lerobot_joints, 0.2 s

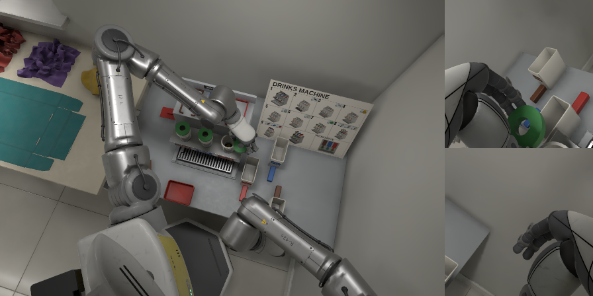R joints 109 22 -93 121 -99 97 -26, 398 4 330, 0 0 -100, 82 -57 0, 66, tips 12 9 134, 26 92 136, 7 92 135, -11 43 71. L joints 51 102 -76 137 92 -26 -18, 446 354 261, 1 0 -100, -51 86 0, 50, tips 13 -16 134, 25 -83 135, 6 -82 135, -11 -47 60. Torso joints 782. Base. Camera 254 35 1271, 11 31 -94, 94 -35 0
{"right_j1.pos": 108.8, "right_j2.pos": 21.8, "right_j3.pos": -93.0, "right_j4.pos": 120.9, "right_j5.pos": -99.2, "right_j6.pos": 97.1, "right_j7.pos": -25.5, "right_grip.pos": 64, "right_thumb_x.pos": 11.8, "right_thumb_y.pos": 9.4, "right_thumb_z.pos": 134.1, "right_index_x.pos": 26.2, "right_index_y.pos": 91.6, "right_index_z.pos": 135.5, "right_middle_x.pos": 7.0, "right_middle_y.pos": 92.2, "right_middle_z.pos": 135.5, "right_ring_x.pos": -10.6, "right_ring_y.pos": 43.3, "right_ring_z.pos": 71.0, "left_j1.pos": 51.5, "left_j2.pos": 101.8, "left_j3.pos": -76.2, "left_j4.pos": 136.6, "left_j5.pos": 92.2, "left_j6.pos": -26.0, "left_j7.pos": -18.1, "left_grip.pos": 48, "left_thumb_x.pos": 13.0, "left_thumb_y.pos": -16.4, "left_thumb_z.pos": 133.9, "left_index_x.pos": 25.4, "left_index_y.pos": -82.7, "left_index_z.pos": 135.3, "left_middle_x.pos": 6.3, "left_middle_y.pos": -81.8, "left_middle_z.pos": 135.1, "left_ring_x.pos": -11.0, "left_ring_y.pos": -46.6, "left_ring_z.pos": 59.9, "t1.pos": 782.4, "forward.pos": 0.0, "left.pos": 0.0, "turn_left.pos": 0.0}

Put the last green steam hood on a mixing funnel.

{"right_j1.pos": 108.8, "right_j2.pos": 21.9, "right_j3.pos": -93.0, "right_j4.pos": 120.9, "right_j5.pos": -99.2, "right_j6.pos": 97.1, "right_j7.pos": -25.5, "right_grip.pos": 64, "right_thumb_x.pos": 11.6, "right_thumb_y.pos": 8.9, "right_thumb_z.pos": 134.1, "right_index_x.pos": 26.1, "right_index_y.pos": 91.4, "right_index_z.pos": 135.6, "right_middle_x.pos": 6.9, "right_middle_y.pos": 92.0, "right_middle_z.pos": 135.5, "right_ring_x.pos": -10.6, "right_ring_y.pos": 43.3, "right_ring_z.pos": 71.1, "left_j1.pos": 52.6, "left_j2.pos": 106.9, "left_j3.pos": -74.5, "left_j4.pos": 134.8, "left_j5.pos": 112.8, "left_j6.pos": -30.2, "left_j7.pos": -40.1, "left_grip.pos": 34, "left_thumb_x.pos": 13.7, "left_thumb_y.pos": -30.9, "left_thumb_z.pos": 131.8, "left_index_x.pos": 24.8, "left_index_y.pos": -75.5, "left_index_z.pos": 134.3, "left_middle_x.pos": 7.0, "left_middle_y.pos": -74.7, "left_middle_z.pos": 133.3, "left_ring_x.pos": -11.0, "left_ring_y.pos": -46.1, "left_ring_z.pos": 60.1, "t1.pos": 782.3, "forward.pos": 0.0, "left.pos": 0.0, "turn_left.pos": 0.0}
